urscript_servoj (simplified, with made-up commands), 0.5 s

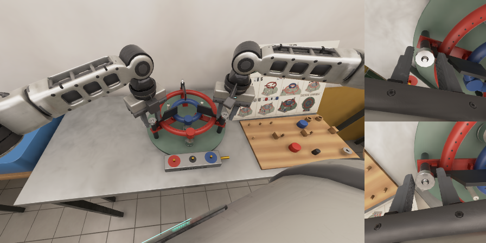R joints 73 72 -81 123 81 -86 -95, 354 -293 968, 0 0 -100, 57 82 0, 35. L joints 76 6 -82 83 76 -95 95, 426 -43 971, 0 0 -100, 32 -95 0, 35. Torso joints 474. Base. Head -22 52. Camera 110 -28 1340, 58 -23 -78, -37 -93 0
right: servoj([1.2669, 1.2651, -1.4153, 2.1403, 1.4216, -1.5046, -1.6640])
right: rq_move(175)
left: servoj([1.3350, 0.0963, -1.4337, 1.4568, 1.3258, -1.6569, 1.6569])
left: rq_move(174)
set_torso([0.474])
set_base([0.000, 0.000, 0.0000])
set_head([-0.3830, 0.8990])

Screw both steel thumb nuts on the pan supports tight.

right: servoj([1.2994, 1.2646, -1.4561, 2.1377, 1.4261, -1.4925, -2.5907])
left: servoj([1.2913, 0.0886, -1.3810, 1.4524, 1.2764, -1.6997, 2.5696])
set_torso([0.475])
set_base([0.000, 0.000, 0.0001])
